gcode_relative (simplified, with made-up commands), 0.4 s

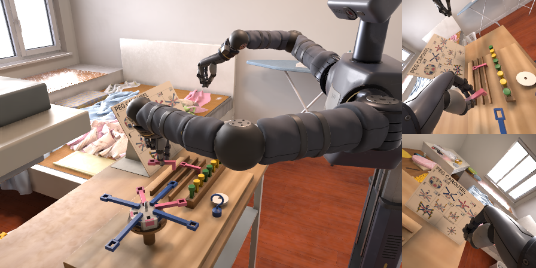R 546 -306 1147, 14 -2 -99, 98 -17 14, 0, tips 14 39 123, 21 48 125, 4 50 125, -12 51 122, -28 53 109. L 601 114 1020, -4 0 -100, -9 100 0, 7, tips 15 -35 124, 24 -58 125, 6 -58 125, -10 -41 57, -21 -40 52. Base. Camera 328 914 1486, 17 -89 -41, -98 -19 0

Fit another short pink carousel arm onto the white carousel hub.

T2 G91 G1 X21.7 Y98.7 Z22.4 A1.1 B1.6 C12.3 S0.0
T2 M100 (ring) -0.3 -1.2 -0.6
T2 M100 (little) -0.3 -0.8 -0.9
